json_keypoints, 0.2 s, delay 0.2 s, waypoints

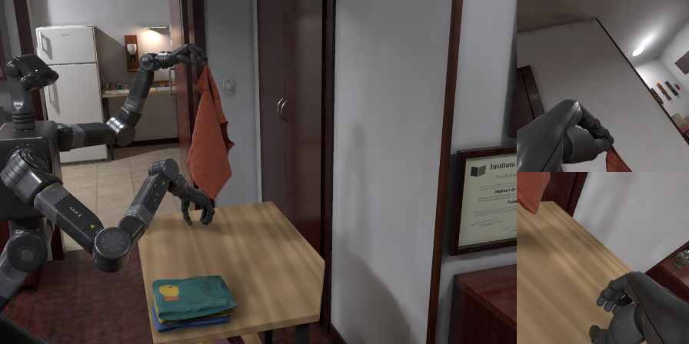R 492 -129 173, -2 10 -99, 98 22 0, 29, tips 15 25 124, 22 69 125, 4 69 125, -12 69 121, -28 71 109. L 605 256 632, 72 -48 -49, -46 19 -87, 0, tips 14 -45 125, 22 -50 125, 8 -52 127, -12 -47 122, -27 -49 109. Base. Camera 280 -1756 834, 24 92 -30, 97 -26 -3
{"right": {"points": [494.4, -141.0, 292.1, 468.1, -134.1, 172.7, 516.1, -123.4, 172.8], "thumb": [14.8, 24.9, 124.2], "index": [21.5, 69.2, 125.5], "middle": [3.7, 68.9, 125.2], "ring": [-12.3, 69.5, 121.4], "little": [-27.7, 71.5, 109.1]}, "left": {"points": [518.1, 314.0, 690.7, 600.4, 257.9, 623.0, 609.6, 254.1, 640.3], "thumb": [14.4, -45.4, 124.7], "index": [22.2, -49.6, 125.5], "middle": [7.9, -51.7, 126.8], "ring": [-12.3, -46.6, 121.6], "little": [-27.1, -49.1, 109.3]}, "base": [0.0, 0.0, 0.000]}

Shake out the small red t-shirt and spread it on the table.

{"right": {"points": [489.6, -145.5, 293.3, 463.8, -131.9, 173.2, 522.1, -121.7, 176.5], "thumb": [14.8, 17.9, 124.2], "index": [20.5, 76.2, 125.5], "middle": [3.7, 75.9, 125.2], "ring": [-12.3, 76.5, 121.4], "little": [-27.7, 78.5, 109.0]}, "left": {"points": [517.0, 302.0, 692.2, 599.3, 245.9, 624.5, 608.5, 242.1, 641.8], "thumb": [21.0, -86.2, 100.5], "index": [18.0, -24.9, 112.4], "middle": [4.7, -37.3, 118.7], "ring": [-12.3, -46.5, 121.6], "little": [-27.0, -49.0, 109.3]}}
